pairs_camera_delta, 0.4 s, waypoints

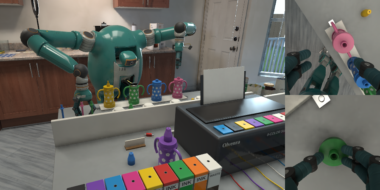R -298 106 1037, 0 94 35, -99 -6 16, 30, tips 0 -24 145, 12 23 147, -12 23 147. L 234 -198 1315, 0 94 34, -23 33 -91, 75, tips 0 47 145, 12 -46 147, -12 -45 147. Base. Camera 491, 0 -94 -35

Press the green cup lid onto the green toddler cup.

R: position x=-1 y=+1 z=+0 rotation rx=-0.5 ry=+0.4 rz=+0.3 grip=-8 thumb thumb_x=+0 thumb_y=+4 thumb_z=+0 index index_x=+0 index_y=-5 index_z=+0 middle middle_x=+0 middle_y=-5 middle_z=+0 | L: position x=+0 y=+0 z=+0 grip=+1 thumb thumb_x=+0 thumb_y=+1 thumb_z=+0 index index_x=+0 index_y=+0 index_z=+0 | base forward=+0 left=+0 turn_left=+0.0
